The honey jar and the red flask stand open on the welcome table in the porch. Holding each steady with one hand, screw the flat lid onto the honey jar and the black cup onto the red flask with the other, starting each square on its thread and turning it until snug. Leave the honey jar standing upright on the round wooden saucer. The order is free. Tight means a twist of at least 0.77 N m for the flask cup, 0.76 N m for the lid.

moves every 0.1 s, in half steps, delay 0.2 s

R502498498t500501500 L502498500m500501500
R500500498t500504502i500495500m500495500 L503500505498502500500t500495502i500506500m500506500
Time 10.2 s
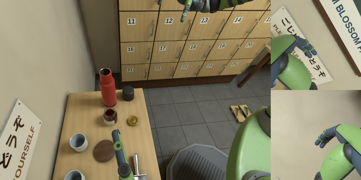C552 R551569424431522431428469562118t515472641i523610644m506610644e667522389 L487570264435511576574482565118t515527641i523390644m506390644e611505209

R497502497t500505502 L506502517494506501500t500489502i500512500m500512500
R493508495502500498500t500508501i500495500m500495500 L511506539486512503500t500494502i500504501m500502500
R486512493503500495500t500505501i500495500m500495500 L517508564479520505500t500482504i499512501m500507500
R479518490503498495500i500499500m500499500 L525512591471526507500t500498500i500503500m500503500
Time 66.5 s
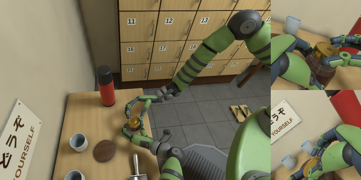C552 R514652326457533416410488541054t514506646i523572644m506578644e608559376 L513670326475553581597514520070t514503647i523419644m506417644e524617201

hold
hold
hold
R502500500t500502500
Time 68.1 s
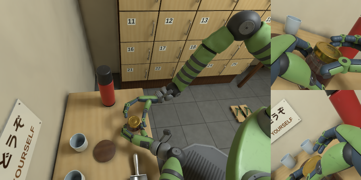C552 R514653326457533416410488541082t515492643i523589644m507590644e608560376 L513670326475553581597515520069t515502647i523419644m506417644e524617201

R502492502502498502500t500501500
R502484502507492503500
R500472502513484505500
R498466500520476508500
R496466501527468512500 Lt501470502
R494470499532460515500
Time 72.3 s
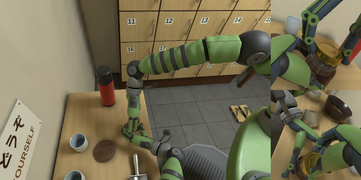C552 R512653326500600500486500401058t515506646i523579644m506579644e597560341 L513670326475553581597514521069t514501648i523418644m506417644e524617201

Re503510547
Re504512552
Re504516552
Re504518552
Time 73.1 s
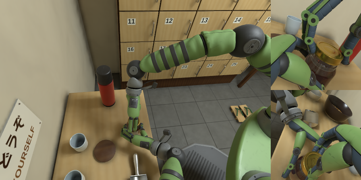C552 R512653326500600500486500401058t515506646i523579644m506579644e598561354 L513670326475553581597514521069t514501648i523418644m506417644e524617200

Re503532547
Re502534545
R502506502500508500500e506526544
R502506502500542500500e524484542
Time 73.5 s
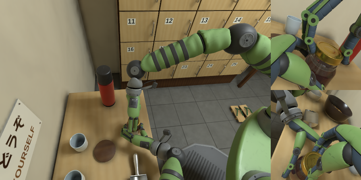C552 R512653326500600500486500401058t515506646i523579644m506579644e599565362 L513670326475553581597514521069t514501648i523418644m506417644e524617200

R504506501500578500500
R506506501500606500500
R508508498500614500500 Lt503471502m499515496
R506508499500614500500
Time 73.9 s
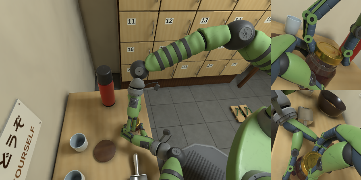C552 R512653326501600500467500406058t515506646i523579644m506579644e603563369 L513670326475553581597514520069t514501648i523418644m507417644e524617200

R506508499500610502500
R506508499500604502500
R506508501502598502500
R504508501502592500500e505464308
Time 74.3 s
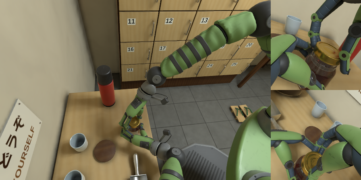C552 R513654325501600500421501439058t514506646i523579644m506579644e609545359 L513670326475553581597514520070t514503647i523418644m506417644e524617200

R504510501502590500500t504538501e506490293
R502508502502588500500e509516291
R502508502502576502500e509532315
R503506503504558501500e507538359
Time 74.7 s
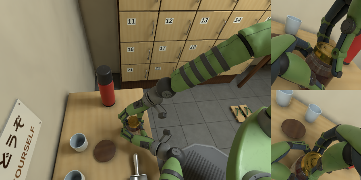C552 R513654325501600499400501499058t514506646i523579644m506579643e610536329 L513670326475553581597515520071t514503647i523418644m506417644e524617201

R503506503502544502500
R503508503502538500500
R505508503502536500500
R505508503502536500500
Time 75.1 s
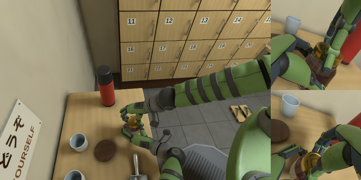C552 R513654324500600499407500536058t515506646i523579644m506579644e612541303 L513670326475553581597515520071t514503647i523418644m506417644e523617201

R505506503502536500500
R505506503502536500500
R505506503502538500500
R503508503502538500500
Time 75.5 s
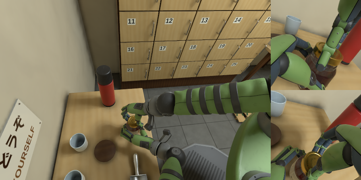C552 R513654324500600499416500554058t515506646i523579644m506579644e613547291 L513670326475553581597515520071t514503647i523418644m506417644e523617201

R503506503502540500500
R504506501502540500500
R504506501500544500500
R502506502500564500500
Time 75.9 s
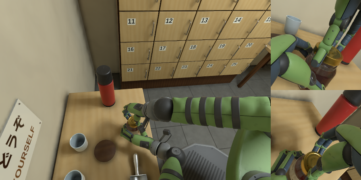C552 R512654324500600500430500571058t515506646i523579644m506579644e613555281 L513670326475553581597515520071t514503647i523418644m506417644e523617201

R502506502500586500500
R502508502502582500500t504538501m500486497
R504508501502566500500e471578498
R505506503502548500500
